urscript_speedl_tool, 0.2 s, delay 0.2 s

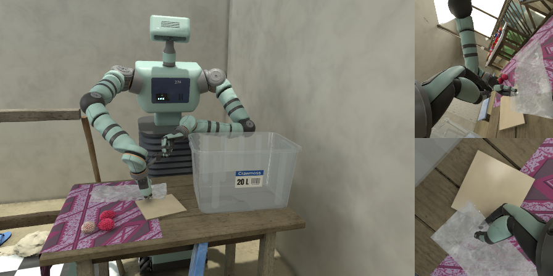R -217 476 1012, -3 56 83, 20 81 -55, 2, tips 12 29 104, 13 50 105, 6 36 59. L -164 355 1109, -9 81 -58, 61 51 61, 0, tips 11 -37 103, 18 -43 105, 3 -41 105. Camera 1109, 0 24 97, 100 -2 0

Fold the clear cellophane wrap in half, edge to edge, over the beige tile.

speedl(in_tool([0.003, 0.011, -0.023, 0.00, 0.00, 0.00]), a=5) # right
rq_move(224) # right
set_thumb([0.000, 0.000, 0.000]) # right
set_index([0.000, 0.000, 0.000]) # right
set_middle([0.000, 0.000, 0.000]) # right
speedl(in_tool([0.000, 0.000, 0.000, 0.00, 0.00, 0.00]), a=5) # left
rq_move(255) # left
set_thumb([0.000, 0.000, 0.000]) # left
set_index([0.000, 0.000, 0.000]) # left
set_middle([0.000, 0.000, 0.000]) # left
